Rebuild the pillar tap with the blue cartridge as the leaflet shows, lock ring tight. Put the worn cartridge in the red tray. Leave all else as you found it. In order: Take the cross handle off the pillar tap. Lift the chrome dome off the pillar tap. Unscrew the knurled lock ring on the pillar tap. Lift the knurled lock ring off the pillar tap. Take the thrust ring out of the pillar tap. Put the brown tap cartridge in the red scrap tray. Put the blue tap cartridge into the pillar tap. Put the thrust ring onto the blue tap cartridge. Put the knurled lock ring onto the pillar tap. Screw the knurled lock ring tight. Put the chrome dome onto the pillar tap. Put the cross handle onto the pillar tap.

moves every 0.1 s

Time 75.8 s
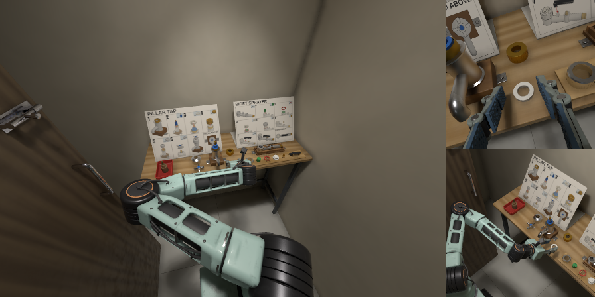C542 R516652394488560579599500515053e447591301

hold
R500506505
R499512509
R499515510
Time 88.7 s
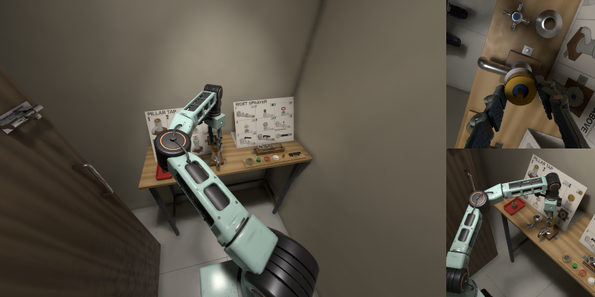C542 R490630409500600499425500567047e467567325

hold
R500501500
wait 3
R500501501500503500500
R500501501500522500500
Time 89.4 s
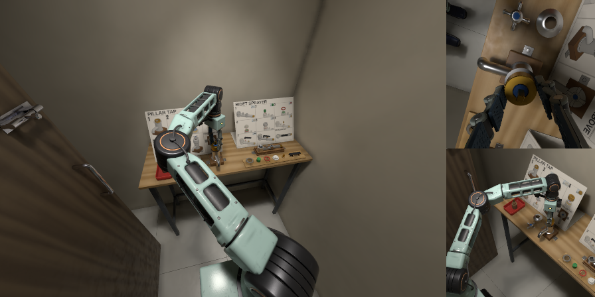C541 R490631409500600500427500568047e467568325

R500501501500543500500e498507500
R500501501500552499500
R500501501500554499500
R500500501500554500500e499507501
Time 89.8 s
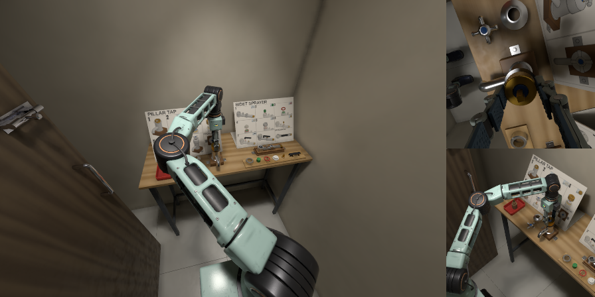C541 R490631410500600500489500599047e466570325

R500500501500554500500
R500500501500554499500
R500500501499555500500
R500500501500555500500e500506502
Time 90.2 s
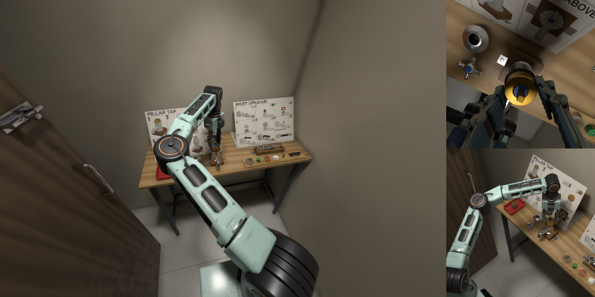C541 R490631409500600500565500576047e466572325

R500500500500554500500
R500500500500553500500
R500500500500553500500
R500500501500553500500e500506502
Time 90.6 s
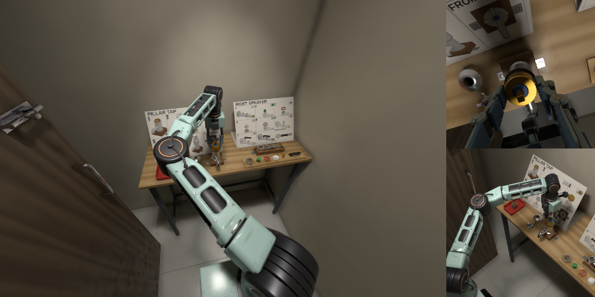C542 R490631409500600500600500505047e465573325

R500500501499554500500
R500500501499554500500
R500500500500553500500
R500500500500554499500e499505500
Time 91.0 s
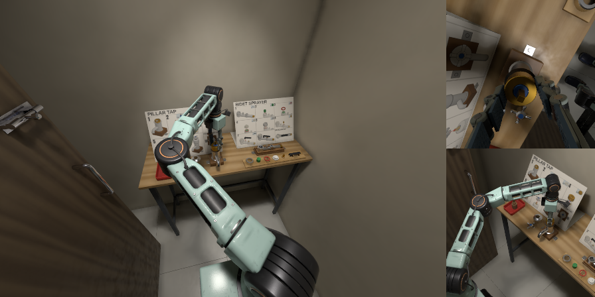C541 R490631409500600500572500431047e466575326

R500500500500554499500
R500500501499554499500
R500500501499554500500e501504501
R500500501499555500500
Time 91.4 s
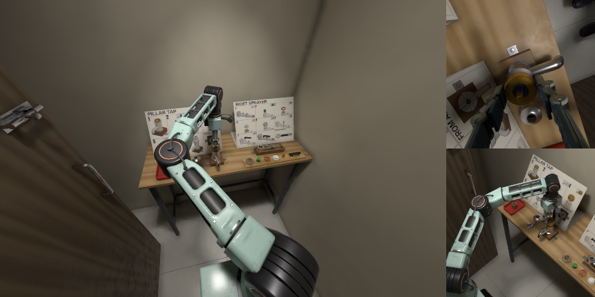C541 R490631409500600500498500400047e465577326

R500500501499553500500
R500500501499552500500
R500499501499553500500e502502502
R500499501499554500500
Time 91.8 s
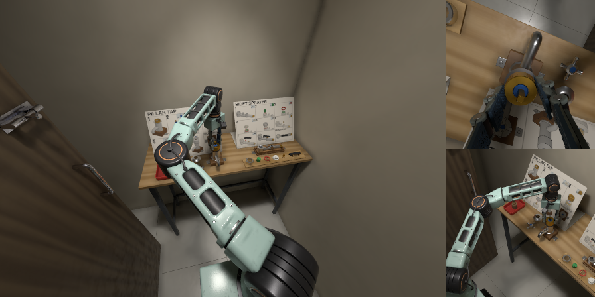C541 R490631409500600500427500432047e465577326

R500499501500554500500
R500499501500555500500e500504500
R500499501500551500500
R500499501500531500500
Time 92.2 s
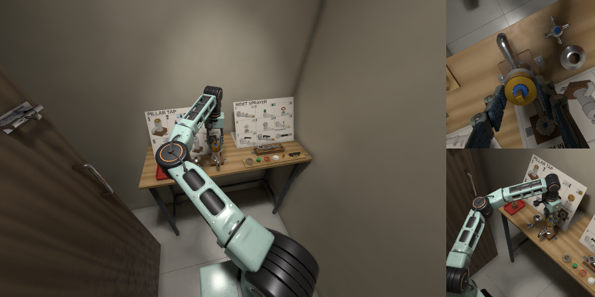C542 R490632409500600500400500505047e466579327

R500499501501510500500
hold
hold
R500499501500500500512
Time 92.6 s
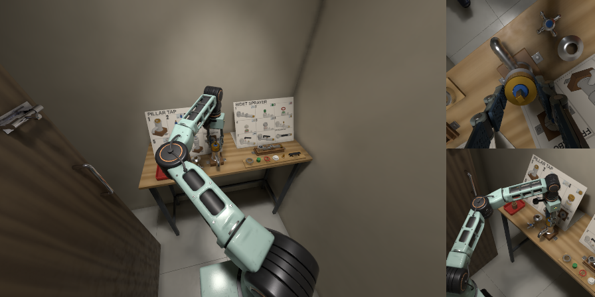C542 R490631409500600500401500515047e465578326

hold
hold
hold
R500501500500496500500
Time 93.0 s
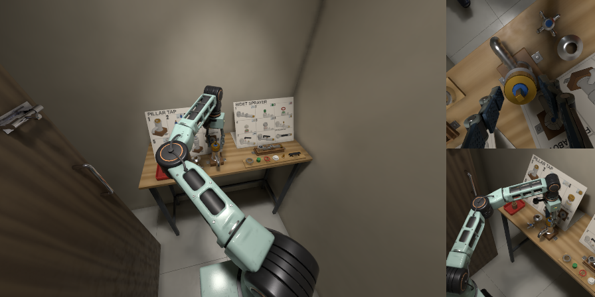C542 R490631410500600500401500515060e466578327

R500501500500477500500
R500500500500456500500
R500499499500447501500e500490497
R500500499500445501500
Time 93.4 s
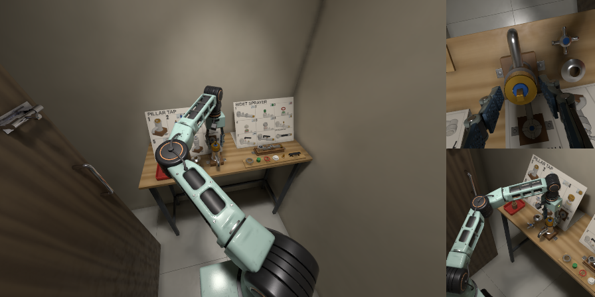C542 R490631409500600500408500461060e466576326

R500500500501445500500
R500500501501445500500
R499500500500446500500
R500500500500446500500
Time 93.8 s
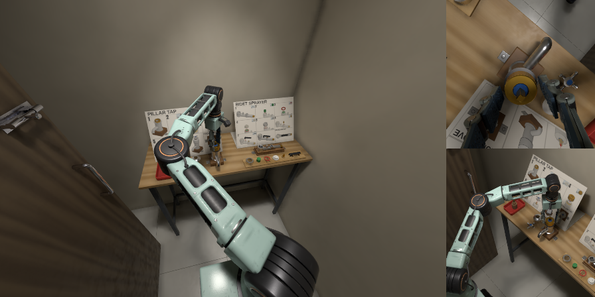C542 R490631410500600500467500406060e466573326

R500500500500446500500e500496498
R500500500500446500500
R500500500500445500500e500499499
R500500500501445500500
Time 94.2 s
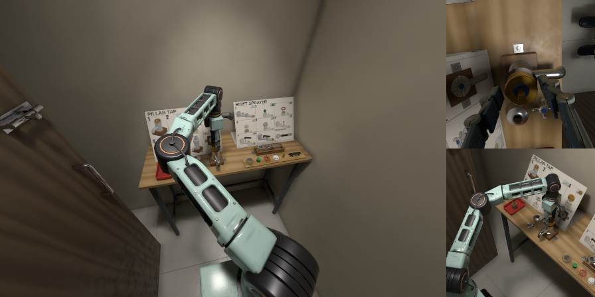C542 R490631410500600499547500412060e466571326

R500500500501445500500
R500499500500446500500
R500500500500446500500e501496500
R500500500500445500500
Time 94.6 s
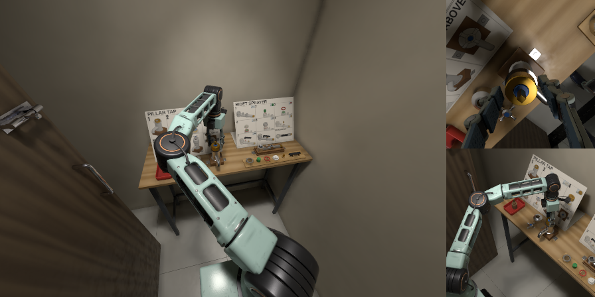C542 R490631410500600500597500475060e466569325

R500500500500446500500
R500500500500446501500e501496499
R500500500500445501500
R500500500501445500500
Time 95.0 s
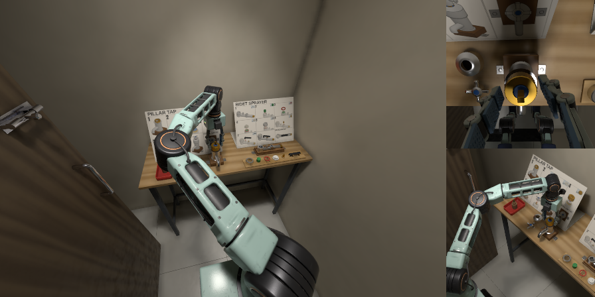C542 R490631410500600500584500555060e467567325

R500499500501446500500
R500500499500446500500e502494500
R500500500500446500500
R500500500500446500500
